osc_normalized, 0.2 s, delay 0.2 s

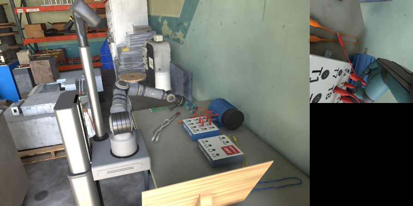R 557 244 114, 51 -54 -67, 76 65 6, 1, tips 16 29 90, 15 47 92, 5 38 53. Base. Camera 38 -936 764, 19 89 -41, 97 -23 -6

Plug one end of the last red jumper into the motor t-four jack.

[0.130, 0.003, -0.021, 0.000, 0.000, 0.000, 1.00, 0.001, 0.024, -0.018, 0.003, -0.019, -0.018, 0.000, 0.000, 0.000, 0.000, 0.000, 0.000]
